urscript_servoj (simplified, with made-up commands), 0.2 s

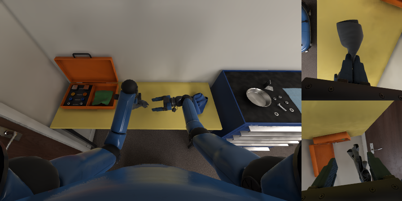R joints 2 24 48 74 -87 -109, 551 -21 126, 0 96 -27, -100 0 0, 70. L joints -16 13 107 -4 -106 -76, 530 101 201, 25 0 -97, 97 0 25, 7. Torso joints 774. Base. Head 0 57. Camera 100 0 887, 54 0 -84, 0 -100 0
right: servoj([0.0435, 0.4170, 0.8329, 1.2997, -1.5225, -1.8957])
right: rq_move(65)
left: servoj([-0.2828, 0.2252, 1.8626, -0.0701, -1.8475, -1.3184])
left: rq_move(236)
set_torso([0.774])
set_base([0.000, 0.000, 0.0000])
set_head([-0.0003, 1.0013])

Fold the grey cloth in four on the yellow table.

right: servoj([0.0433, 0.4155, 0.8358, 1.2986, -1.5222, -1.8938])
left: servoj([-0.2828, 0.2253, 1.8632, -0.0699, -1.8487, -1.3183])
left: rq_move(255)
